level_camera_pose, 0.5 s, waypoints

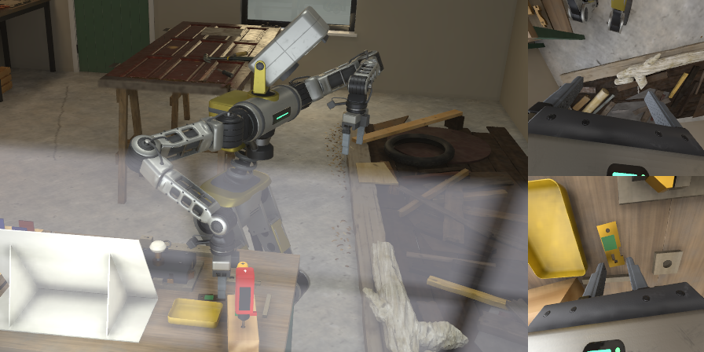R -81 999 1534, 0 100 0, 0 0 100, 36. L 323 764 2066, 0 100 0, 50 0 86, 110. Base. Camera 1027, 1 39 92, 100 -3 0
R480750633500600500500500600036 L581691766500600500550500586110 B500500500

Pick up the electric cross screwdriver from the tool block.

R469718604500600500497500600036
